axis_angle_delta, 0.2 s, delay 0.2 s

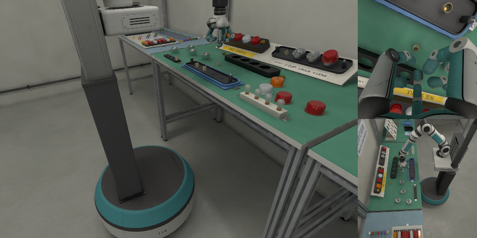R 543 81 916, 0 0 -100, 46 89 0, 29, tips 0 -18 141, 26 -8 109, 16 22 108, -13 18 147, -26 -8 108. Base. Camera -92 -882 1167, 31 79 -53, 92 -39 -6

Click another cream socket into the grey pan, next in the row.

position: -0.1 -0.1 0.0; rotation: -0.73 0.68 -0.05 0.3; gripper: 3.9; thumb: 0.0 -0.9 0.4; index: 0.3 -0.1 1.1; middle: 0.2 0.3 1.1; ring: -0.6 0.8 0.3; little: -0.3 -0.1 1.1
base: 0.0 0.0 0.0
